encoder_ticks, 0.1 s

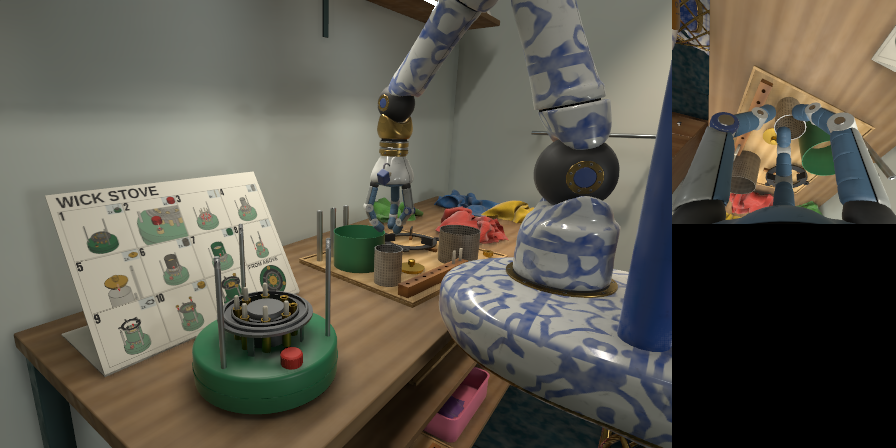R joints -23 12 -31 128 10 42 -5, 398 -29 168, 0 1 -100, 99 -17 0, 23, tips 0 -20 147, 17 10 147, -17 10 146. Torso joints 574. Base. Camera -51 717 394, 60 -76 -25, -78 -63 1
1782,2188,1692,3506,2166,2522,1987,23,0,-20,147,17,10,147,-17,10,146,574,0,0,2048

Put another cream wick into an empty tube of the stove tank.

1872,2210,1682,3519,2187,2490,1847,23,0,-20,147,16,9,147,-17,10,146,574,0,0,2048
